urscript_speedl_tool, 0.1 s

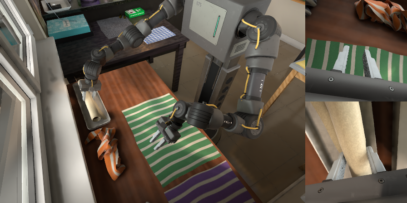R -392 758 683, -33 92 -18, -81 -38 -44, 43. L 3 697 351, -57 76 -30, -46 0 89, 30. Camera 1606, -1 76 65, 100 1 0

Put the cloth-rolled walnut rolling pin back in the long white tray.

speedl(in_tool([0.002, -0.026, 0.011, 0.09, -0.01, 0.00]), a=5) # right
rq_move(177) # right
speedl(in_tool([0.000, 0.000, 0.000, 0.00, 0.00, 0.00]), a=5) # left
rq_move(185) # left
